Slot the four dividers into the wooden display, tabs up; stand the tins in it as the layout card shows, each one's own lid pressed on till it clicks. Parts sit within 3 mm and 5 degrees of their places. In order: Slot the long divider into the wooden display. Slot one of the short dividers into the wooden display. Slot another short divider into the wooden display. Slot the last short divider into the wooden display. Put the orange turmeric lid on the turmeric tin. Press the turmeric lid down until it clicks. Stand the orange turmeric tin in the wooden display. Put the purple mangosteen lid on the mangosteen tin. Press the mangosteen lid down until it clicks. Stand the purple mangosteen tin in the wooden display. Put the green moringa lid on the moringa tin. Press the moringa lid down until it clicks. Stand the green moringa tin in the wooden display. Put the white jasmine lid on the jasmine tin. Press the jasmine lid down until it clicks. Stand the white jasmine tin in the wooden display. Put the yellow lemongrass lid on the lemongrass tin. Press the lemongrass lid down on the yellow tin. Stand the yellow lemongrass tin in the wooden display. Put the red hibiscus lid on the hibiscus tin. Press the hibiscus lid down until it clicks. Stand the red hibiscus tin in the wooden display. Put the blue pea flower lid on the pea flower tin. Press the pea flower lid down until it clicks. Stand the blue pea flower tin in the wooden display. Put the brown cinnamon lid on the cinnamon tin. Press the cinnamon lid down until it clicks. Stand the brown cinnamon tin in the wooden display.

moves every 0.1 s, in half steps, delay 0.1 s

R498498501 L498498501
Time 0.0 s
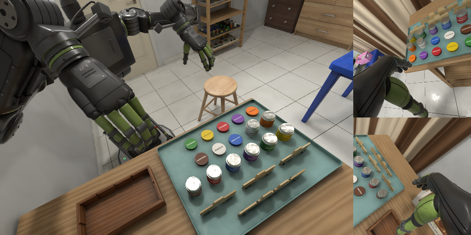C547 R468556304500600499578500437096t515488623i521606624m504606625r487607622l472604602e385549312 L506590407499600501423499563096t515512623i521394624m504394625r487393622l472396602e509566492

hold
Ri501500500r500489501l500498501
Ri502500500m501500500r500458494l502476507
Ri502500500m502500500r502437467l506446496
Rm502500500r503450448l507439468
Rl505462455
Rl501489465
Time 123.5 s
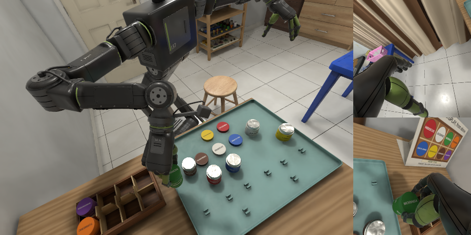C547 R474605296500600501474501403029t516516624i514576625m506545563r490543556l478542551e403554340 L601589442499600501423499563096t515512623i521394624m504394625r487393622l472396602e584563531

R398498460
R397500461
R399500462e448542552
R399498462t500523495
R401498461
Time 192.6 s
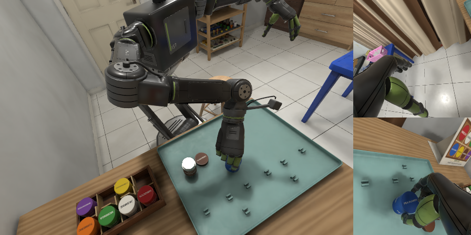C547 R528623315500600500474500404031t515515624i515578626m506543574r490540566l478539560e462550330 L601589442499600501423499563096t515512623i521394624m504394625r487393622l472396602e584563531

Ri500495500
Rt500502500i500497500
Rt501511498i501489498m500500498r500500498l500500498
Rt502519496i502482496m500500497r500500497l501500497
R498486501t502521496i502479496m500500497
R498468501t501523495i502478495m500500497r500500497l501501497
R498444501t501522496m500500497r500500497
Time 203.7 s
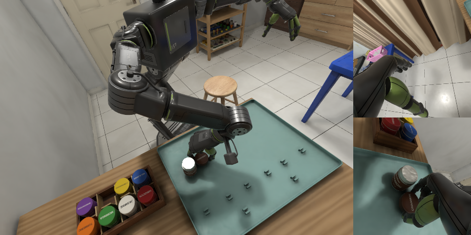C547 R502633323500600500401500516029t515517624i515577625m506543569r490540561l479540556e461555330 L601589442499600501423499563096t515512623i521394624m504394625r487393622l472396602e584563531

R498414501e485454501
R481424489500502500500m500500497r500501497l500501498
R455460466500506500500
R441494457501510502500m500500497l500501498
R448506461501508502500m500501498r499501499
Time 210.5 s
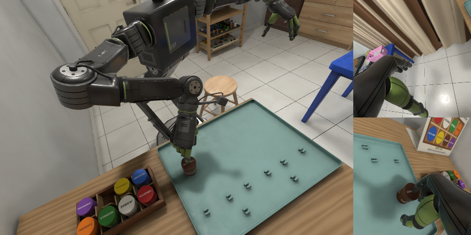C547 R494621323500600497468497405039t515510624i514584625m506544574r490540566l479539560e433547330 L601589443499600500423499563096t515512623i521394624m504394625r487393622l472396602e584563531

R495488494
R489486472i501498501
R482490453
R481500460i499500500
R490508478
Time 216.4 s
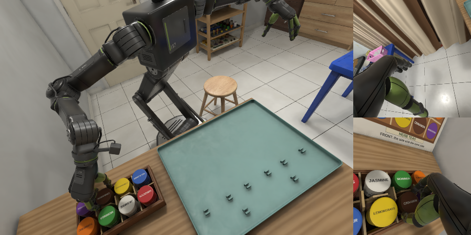C547 R421623291500600500474500403030t515516624i515577625m506545562r490543556l478541551e377578374 L601589442500600501423499563096t515512623i521394624m504394625r487393622l472396602e584563531

Ri501492499
Rr500500501
hold
R501496502r500499501l500500501
R501492502
R501494502t500508499m500499501
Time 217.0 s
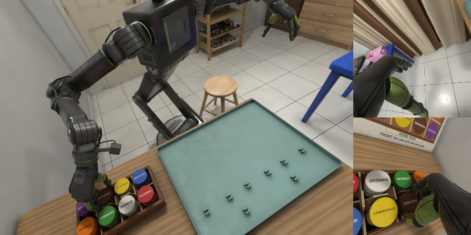C547 R421623291500600500474500403030t515516624i515577625m506545563r490543557l478541552e377578374 L601589442500600501423499563096t515512623i521394624m504394625r487393622l472396602e584563531

R500496504
hold
R501500502
R500504500
R500504500
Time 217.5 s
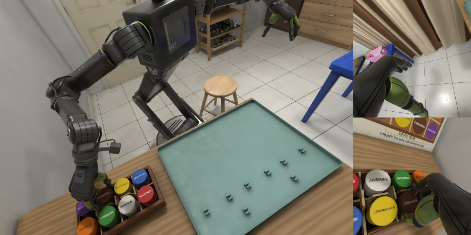C547 R421623291500600500474500403030t515516624i515577625m506544564r490542557l478541552e377578374 L601589442500600501423499563096t515512623i521394624m504394625r487393622l472396602e584563531

R501502502
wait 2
R500500500t500506500i501494500
R500498500t500502500i500498500
Rt500499500i500501500
R501496502t500497500i500503500
R501474502t500497500i500504500e503502496
R500448500t500497500e502498495
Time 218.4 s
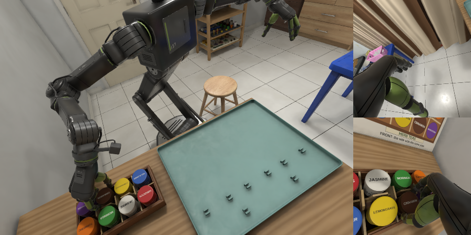C547 R421623291500600500474500403034t515513624i515579626m506544564r490542557l478541552e377578374 L601589442500600501423499563096t515512623i521394624m504394625r487393622l472396602e584563531

R499424503t500499500m500500503r500500502l500500501e501494493
R494414510m500499506l501499504e500492496
R482416522m500499507r500498506l500499503e496496506
R471426532m500500506l501498505e494502516
R468444531r500499504e494504519
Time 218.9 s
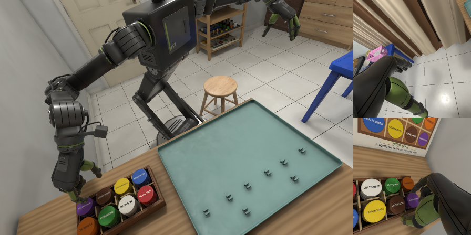C547 R419605293501600500474500403036t515512624i515581626m506543570r490542560l478540555e377577374 L601589442500600501423499563096t515512623i521394624m504394625r487393622l472396602e584563531

R476460525m500500502r500500502l501499503e494504516
R489480514r500500502
R497492504m500500501r500500502l500500501
Rl500500501
hold
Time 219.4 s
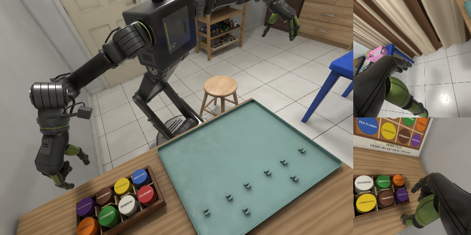C547 R414596299501600500474500403036t515512624i515581626m506543574r490540566l479539559e376578378 L601589442500600501423499563096t515512623i521394624m504394625r487393622l472396602e584563531

hold
hold
hold
hold
hold
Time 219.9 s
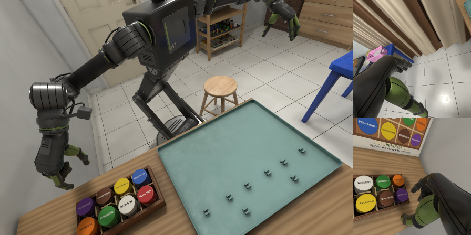C547 R414596299501600500474500403036t515512624i515581626m506544574r490541566l479539560e376578378 L601589442500600501423499563096t515512623i521394624m504394625r487393622l472396602e584563531

hold
hold
hold
hold
hold
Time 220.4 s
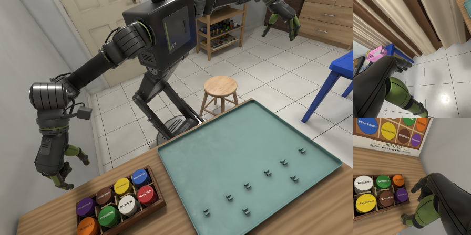C547 R414596298501600500474500403036t515512624i515581626m506544574r490541566l479539560e376578378 L601589442500600501423499563096t515512623i521394624m504394625r487393622l472396602e584563531

done
